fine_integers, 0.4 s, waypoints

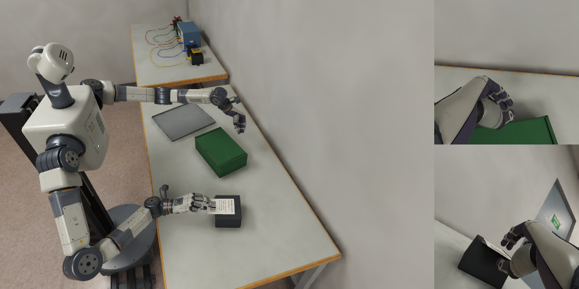R 558 -252 883, 86 -10 -50, 50 -6 87, 24, tips 15 27 124, 23 66 125, 6 67 125, -10 40 66, -22 39 60. L 770 131 959, 10 -51 -85, -78 -57 26, 6, tips 15 -36 124, 21 -57 125, 4 -57 125, -13 -58 122, -28 -60 109. Base. Camera 538 -845 1807, 8 72 -69, 99 -11 0
55775,-25185,88322,16605,14741,8548,2403,1529,2746,12411,2350,6647,12517,632,6651,12539,-993,4017,6589,-2165,3880,5966,76982,13065,95949,24084,-11287,4391,607,1497,-3613,12395,2115,-5711,12490,424,-5729,12497,-1287,-5830,12171,-2771,-6010,10922,0,0,0

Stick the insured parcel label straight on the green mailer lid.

57017,-25283,88313,16614,14746,8558,1864,1529,3046,12361,2350,6447,12517,631,6401,12489,-999,4020,6597,-2145,3880,5974,77011,13063,95922,24083,-11289,4393,585,1543,-3632,12378,2118,-5718,12490,426,-5737,12495,-1289,-5822,12173,-2772,-5963,10921,-1,5,0
